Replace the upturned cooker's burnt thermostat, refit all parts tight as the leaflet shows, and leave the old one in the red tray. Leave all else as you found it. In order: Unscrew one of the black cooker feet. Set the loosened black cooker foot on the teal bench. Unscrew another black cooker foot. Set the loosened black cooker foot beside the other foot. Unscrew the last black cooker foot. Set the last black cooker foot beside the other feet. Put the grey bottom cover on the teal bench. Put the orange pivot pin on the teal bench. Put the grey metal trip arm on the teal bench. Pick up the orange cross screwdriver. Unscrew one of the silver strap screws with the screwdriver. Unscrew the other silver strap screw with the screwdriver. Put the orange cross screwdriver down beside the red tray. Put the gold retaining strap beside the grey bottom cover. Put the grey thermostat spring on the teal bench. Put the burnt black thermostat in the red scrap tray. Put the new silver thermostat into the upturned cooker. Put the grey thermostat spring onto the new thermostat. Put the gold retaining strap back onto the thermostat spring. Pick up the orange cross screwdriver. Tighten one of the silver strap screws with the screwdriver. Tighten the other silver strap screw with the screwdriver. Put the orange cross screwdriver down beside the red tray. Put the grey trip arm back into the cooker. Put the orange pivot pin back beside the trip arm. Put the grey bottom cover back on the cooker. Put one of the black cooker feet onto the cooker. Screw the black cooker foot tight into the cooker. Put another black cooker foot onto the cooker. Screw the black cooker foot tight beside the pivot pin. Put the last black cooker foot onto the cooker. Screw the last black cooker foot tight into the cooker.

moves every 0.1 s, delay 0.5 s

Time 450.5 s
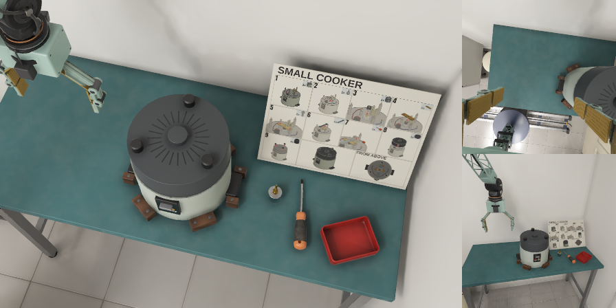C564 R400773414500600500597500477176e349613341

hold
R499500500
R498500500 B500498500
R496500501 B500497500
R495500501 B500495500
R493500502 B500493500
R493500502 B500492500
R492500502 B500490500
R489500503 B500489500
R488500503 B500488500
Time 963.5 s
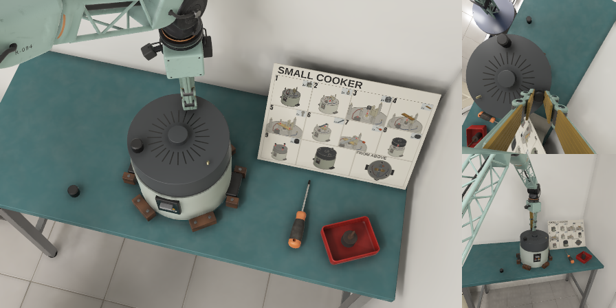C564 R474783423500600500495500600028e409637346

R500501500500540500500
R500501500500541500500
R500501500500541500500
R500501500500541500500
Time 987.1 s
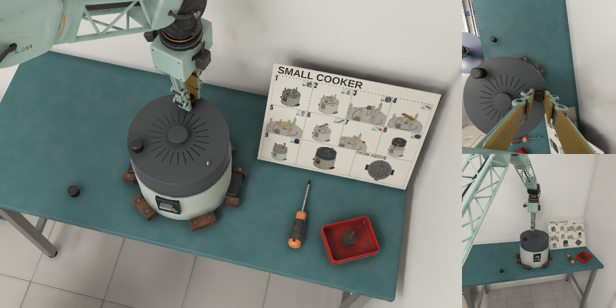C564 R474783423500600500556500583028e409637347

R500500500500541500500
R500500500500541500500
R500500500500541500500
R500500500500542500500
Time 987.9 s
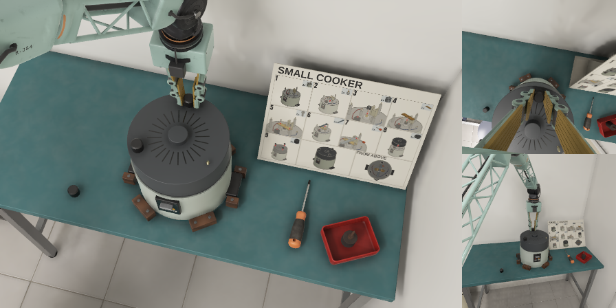C564 R474783423500600500596500474028e409637346

R500500500500541500500
R500500500500542500500
R500499500500542500500
R500499500500541500500
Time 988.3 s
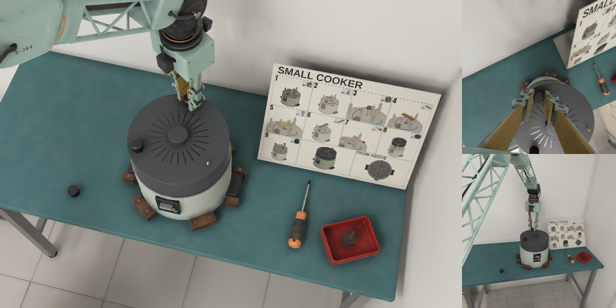C564 R474783423500600500563500422028e409637346

R500499500500541500500
R500499500500541500500
R500499500500541500500
R500499500500541500500
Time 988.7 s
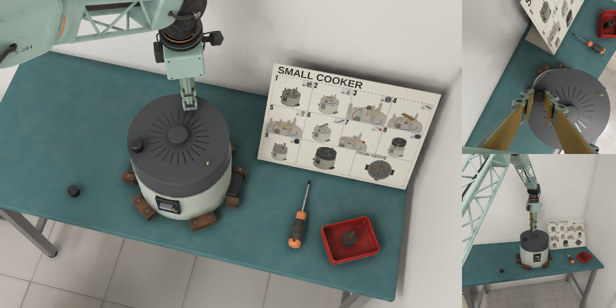C564 R474783423500600500506500400028e409637346

R500499500500541500500
R500499500500541500500
R500499500500540500500
R500499500500536500500
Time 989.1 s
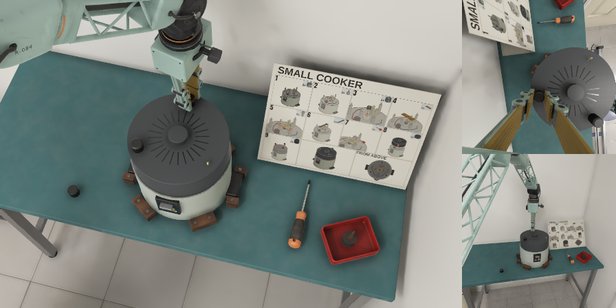C564 R474783423500600500447500415028e409637346

R500499500500531500500
R500499500500527500500
R500499500500523500500
R500499500500519500500
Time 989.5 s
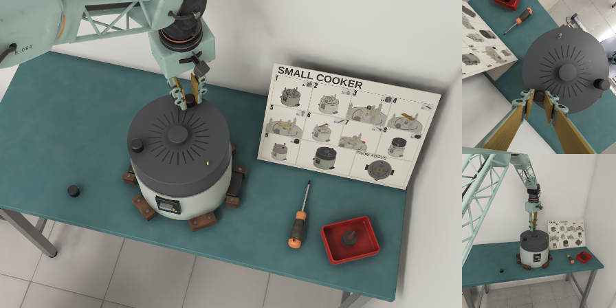C564 R474783423500600500408500460028e409637346

R500499500500516500500
R500500500500512500500
R500500500500508500500
R500500500500505500500
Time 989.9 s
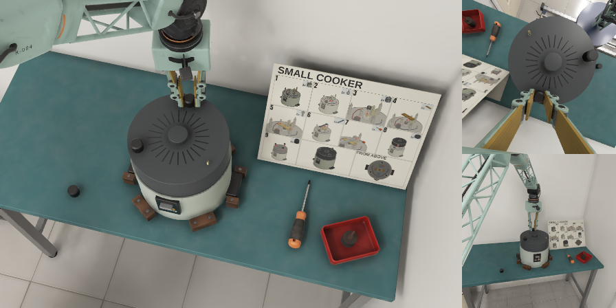C564 R474783423500600500400500504028e409637347

hold
hold
R500500500500502500514
hold
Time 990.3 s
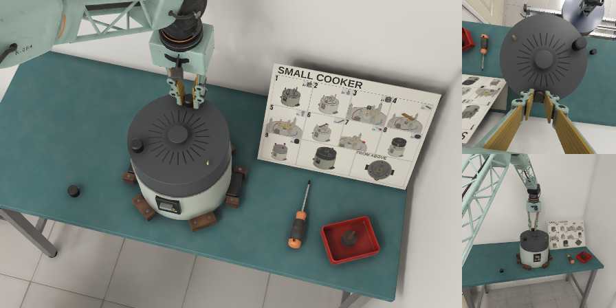C564 R474783423500600500403500525029e409637347

hold
hold
R500500500500500500500
hold
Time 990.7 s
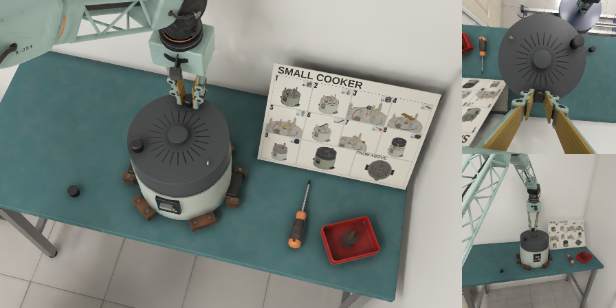C564 R474783423500600500404500528029e409637347

hold
R500485500
R498471499500498500500
R488462494500489500500
R476466490500479500503
R463475484500469500500
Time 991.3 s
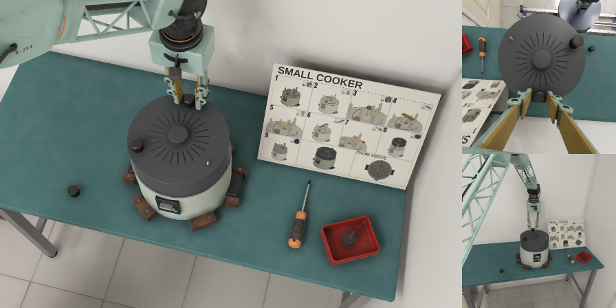C564 R474783423500600500404500529043e409637347

R455484479499463500500
R451494478499461501500
R449498478499461501500
R450502477498461501500
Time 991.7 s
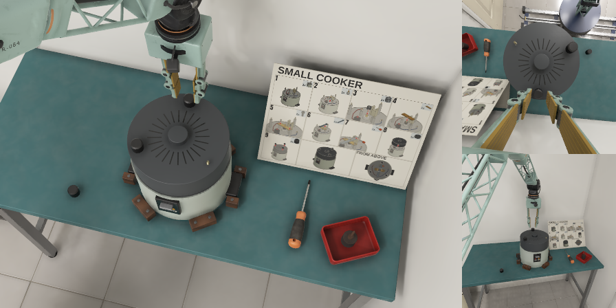C564 R473773422500600500403500523043e405632343

R450505477498460501500
R450509478498460502500
R451512478498461502500
R452517479498461502500
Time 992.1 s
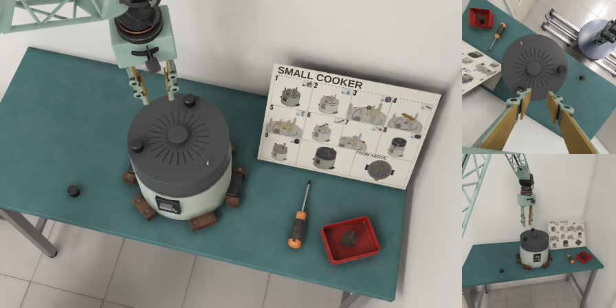C564 R455766414501600501404502472046e392618335

R454522479498460502500
R457527480499460502500
R460532481499461502500
R464537484499461501500
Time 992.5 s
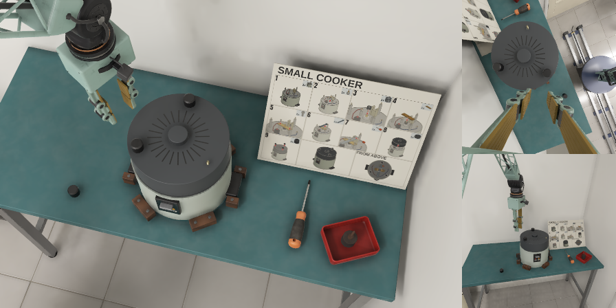C564 R433768405502600501436502424046e380609328

R468542486499461501500
R473545488499461501500
R478548489499461502500
R482551492500461501500
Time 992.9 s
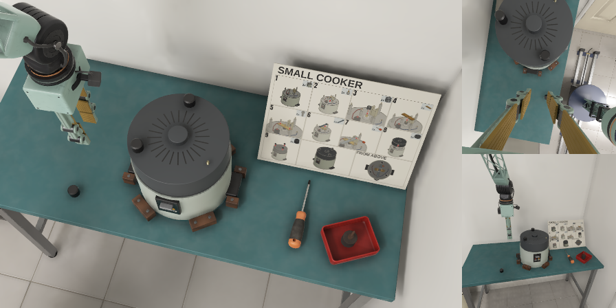C564 R414777396501600501489501401046e372605327

R486552493500461501500
R489553495500461501500
R493552497500463501500
R496546498501473500500
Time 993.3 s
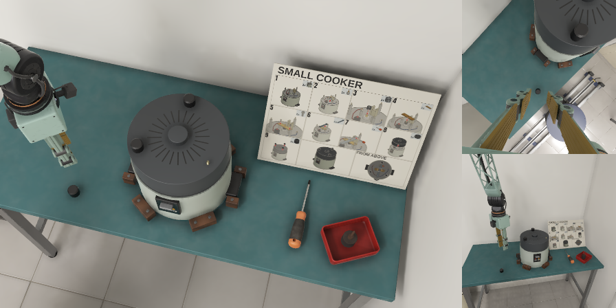C564 R400794390501600500546500411046e370609335

R498536499501485500500
R499519499
R500506500
hold
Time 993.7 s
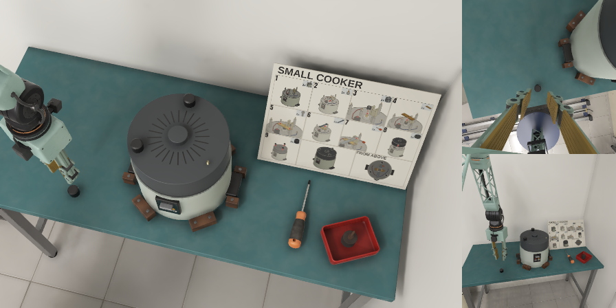C564 R393817387500600499588500452046e375621350

hold
hold
hold
hold
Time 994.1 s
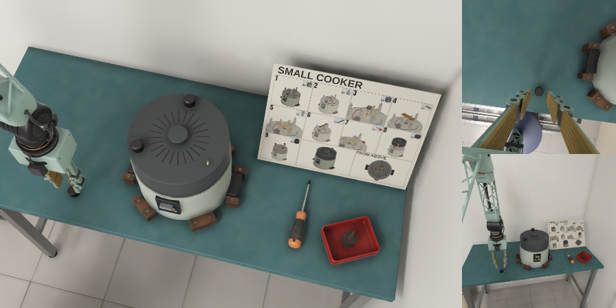C564 R392832387500600499597500478046e380633361

R500504500500499500500
R500510500
R500522501
R500530500
